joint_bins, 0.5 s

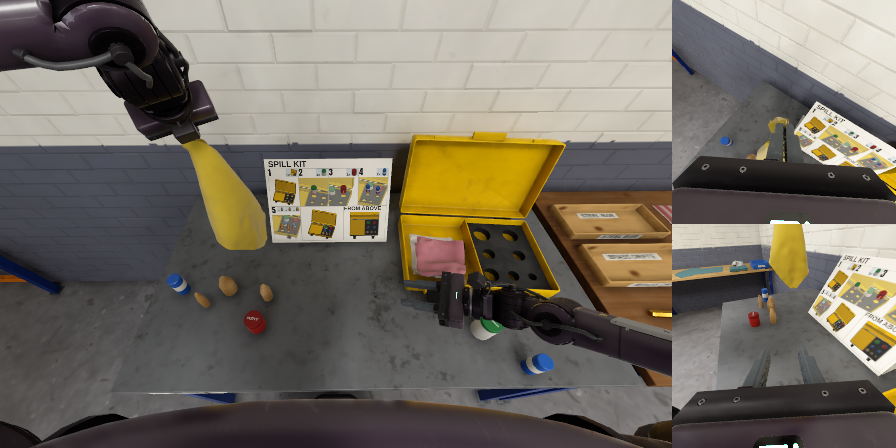R joints 32 79 -83 109 -1 32 39, 386 -173 207, 31 88 -36, 95 -31 5, 38. L joints 138 45 -122 110 -78 -9 -1, 576 276 518, 60 27 -75, 48 -87 7, 2. Torso joints 943. Base. Head 0 52. Camera 131 0 798, 62 0 -78, 0 -100 0

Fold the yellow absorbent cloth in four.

115 126 125 115 153 158 139 89 139 114 134 161 148 133 156 0 128 128 128 128 128 128
